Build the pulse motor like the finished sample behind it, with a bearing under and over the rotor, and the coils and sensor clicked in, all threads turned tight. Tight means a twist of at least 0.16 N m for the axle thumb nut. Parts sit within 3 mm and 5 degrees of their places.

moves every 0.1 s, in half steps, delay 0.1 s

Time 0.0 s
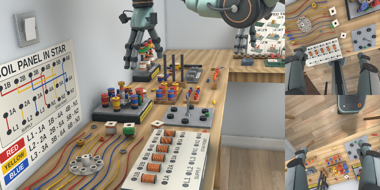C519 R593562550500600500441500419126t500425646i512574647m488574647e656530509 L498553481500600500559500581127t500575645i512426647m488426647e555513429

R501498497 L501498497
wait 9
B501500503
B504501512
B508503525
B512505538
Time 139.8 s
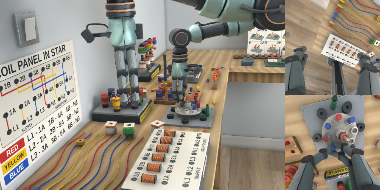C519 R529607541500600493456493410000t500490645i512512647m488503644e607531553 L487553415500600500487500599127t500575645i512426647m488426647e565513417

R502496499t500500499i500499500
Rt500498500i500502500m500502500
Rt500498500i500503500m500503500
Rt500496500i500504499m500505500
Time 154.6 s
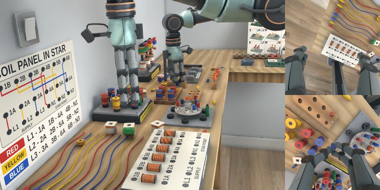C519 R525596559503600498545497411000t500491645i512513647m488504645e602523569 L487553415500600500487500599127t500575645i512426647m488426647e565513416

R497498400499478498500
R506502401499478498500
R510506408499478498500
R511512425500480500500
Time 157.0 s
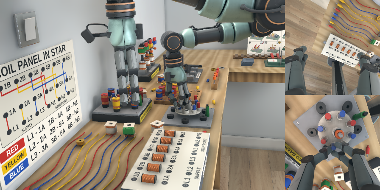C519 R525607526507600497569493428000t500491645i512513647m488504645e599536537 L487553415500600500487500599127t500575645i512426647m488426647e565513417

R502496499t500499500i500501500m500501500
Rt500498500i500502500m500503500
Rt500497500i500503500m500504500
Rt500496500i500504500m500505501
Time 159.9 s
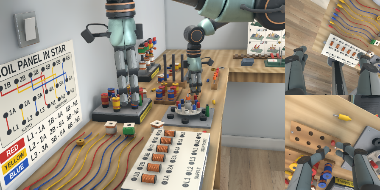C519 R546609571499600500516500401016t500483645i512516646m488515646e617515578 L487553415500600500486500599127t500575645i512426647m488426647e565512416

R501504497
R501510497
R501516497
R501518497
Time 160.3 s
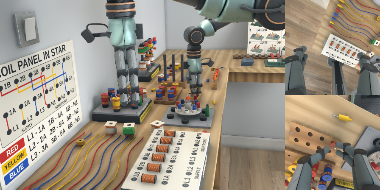C519 R546611571500600500515500401016t500483645i512516646m488515646e617516577 L487553415500600500486500599127t500575645i512426647m488426647e565513416

R502518499
R502510499
R504504499
hold
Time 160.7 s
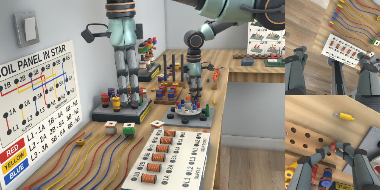C519 R546615571500600500515500401016t500483645i512516646m488515646e616518574 L487553415500600500487500599127t500575645i512426647m488426647e565513416

hold
hold
Rt500505500i500495500m500496500
hold
Rt500505500i500495500m500496500
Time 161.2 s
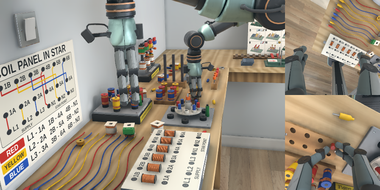C519 R546615571500600500515500401012t500485645i512514647m488514646e617519574 L487553415500600500487500599127t500575645i512426647m488426647e565513416

Rt500505500i500495500m500495500
Rt500499500i500499500
Rt500499500m500495500
Ri500500499m500495500
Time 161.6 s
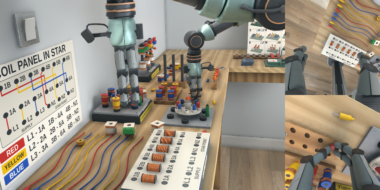C519 R546615571500600500515500401006t500488646i512512647m488509646e617518574 L487553415500600500487500599127t500575645i512426647m488426647e565513416

Rt500502499i500498499m500500499
Rt500505498i500495498m500499499
Rt500508497i500493498m500498498
R501494497
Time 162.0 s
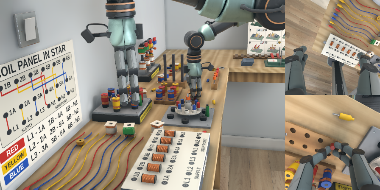C519 R546615571500600500515500401004t500488645i512512647m488507646e617519574 L487553415500600500487500599127t500575645i512426647m488426647e565513416

R501488497t500505498
R500474494i500492497
R495458483
R490444465497500499500
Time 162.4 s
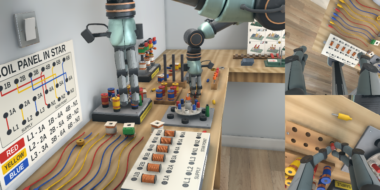C519 R546611570500600500515500401001t500490645i512512647m488505645e617517575 L487553415500600500487500599127t500575645i512426647m488426647e565513416

R486438448
R480432433497500499500
R475432422497500499500
R476440417
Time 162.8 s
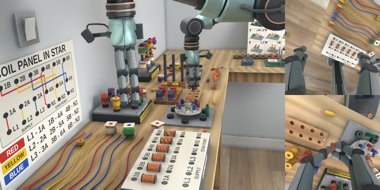C519 R542598558501600499515499401001t500490645i512512647m488505645e616516576 L487553415500600500487500599127t500575645i512426647m488426647e565513416

R473448412497500499500
R472464408497500497500
R470480402
R471498406
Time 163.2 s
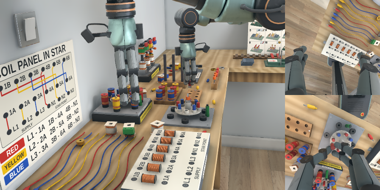C519 R536589539502600497515496401001t500490645i512512647m488505645e613526564 L487553415500600500487500599127t500575645i512426647m488426647e565513416

R476516417499498498500
R483534436497500497500
R491548462497500499500
R498550484
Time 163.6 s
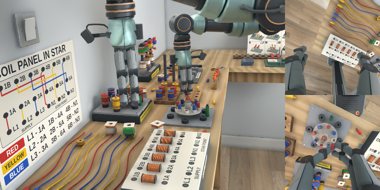C519 R531594523504600495515495401001t500490645i512512647m488505645e608535541 L487553414500600500486500599127t500575645i512426647m488426647e565513417

R500540496
R502522499498500501500
R502508499
R502500499500500500500
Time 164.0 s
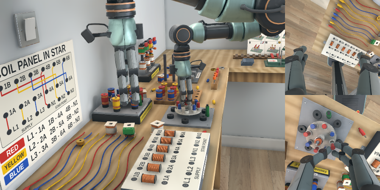C519 R530602522504600495516494401001t500490645i512512647m488505645e607536536 L487553415500600500487500599127t500575645i512426647m488426647e565513417

hold
hold
R502504499
R503510501499500498500
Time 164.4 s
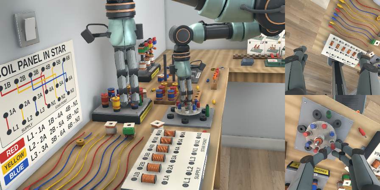C519 R530602522504600495516494401001t500490645i512512647m488505645e607536536 L487553415500600500487500599127t500575645i512426647m488426647e565513417

R503516501
R502518499
R502518499
R502514499
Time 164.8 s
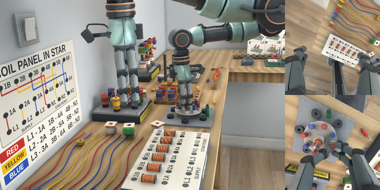C519 R530606522505600494516494401001t500490645i512512647m488505645e606536536 L487553415500600500487500599127t500575645i512426647m488426647e565513417

hold
hold
R502498499
hold
Rt500503499i500491496
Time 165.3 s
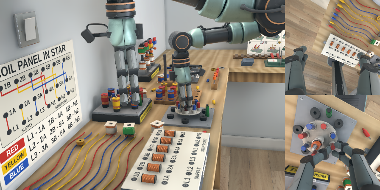C519 R530607522505600494516494401001t500490645i512512647m488505645e606536536 L487553415500600500486500599127t500575645i512426647m488426647e565513417

hold
Rt500502499i500496498
Rt500501500i500501501
Rt500499500i500502501m500502500
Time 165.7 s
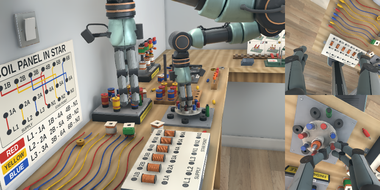C519 R530607522505600494516494401002t500489645i512511646m488505645e606536536 L487553415500600500487500599127t500575645i512426647m488426647e565513417

Rt500497500i500503500m500503500
Rt500496499i500504499m500505500
Rt500491500i500507499m500511501
Rt500485501i500513500m500518502
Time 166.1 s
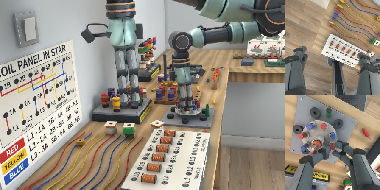C519 R530607522505600494516494401007t500487645i512515647m488507644e606536536 L487553415500600500487500599127t500575645i512426647m488426647e565513417

Rt500487501m500516502
Rt500492500i500507500m500511501
hold
Rm500503500
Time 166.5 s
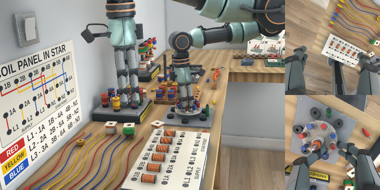C519 R530607522505600494516494401035t500473646i512526647m488524646e606536536 L487553415500600500487500599127t500575645i512426647m488426647e565513417

hold
R502494499
R502486499
R499476509502496499500
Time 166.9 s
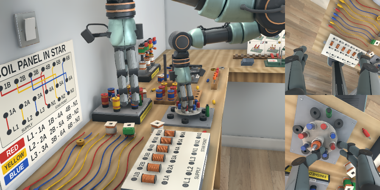C519 R530607522505600494516494401038t500472645i512527647m488527646e606536536 L487553415500600500487500599127t500575645i512426647m488426647e565513417

R494464522502492499500
R484458541501486502500
R475456562501482504500
R469466579501480502500
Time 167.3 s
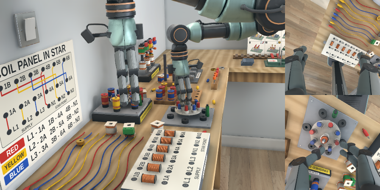C519 R529600527505600496521495402038t500472645i512527647m488527646e605535541 L487553414500600500487500599127t500575645i512426647m488426647e565513417

R465476589503480501500
R469486596503480503500
R480494596501480504500
R495500597501480504500
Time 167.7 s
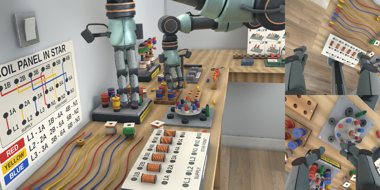C519 R521595546504600498536496407038t500472645i512527647m488527646e598530557 L487553415500600500487500599127t500575645i512426647m488426647e565513417

R510502601501478504500
R520510598501478504500
R523520596503480503500
R523530585503482503500
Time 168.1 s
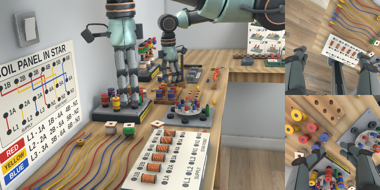C519 R522597567502600499550498414038t500472645i512527647m488527646e599521572 L487553415500600500487500599127t500575645i512426647m488426647e565513417

R519536570501482502500
R515532548501484502500
R509522527501490502500
R506514510
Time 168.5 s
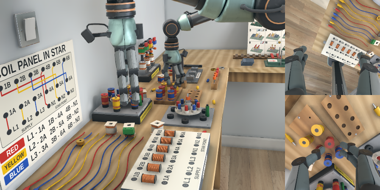C519 R525604583501600499561499421038t500472645i512527647m488527646e599517576 L487553415500600500487500599127t500575645i512426647m488426647e565513416

R503504501501498502500
hold
hold
hold
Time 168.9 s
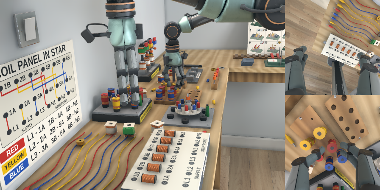C519 R526606584500600500563500422038t500472645i512527647m488527646e599517576 L487553415500600500486500599127t500575645i512426647m488426647e565513416

R502504499
R499512498
R499518498
R499520498
R502516499
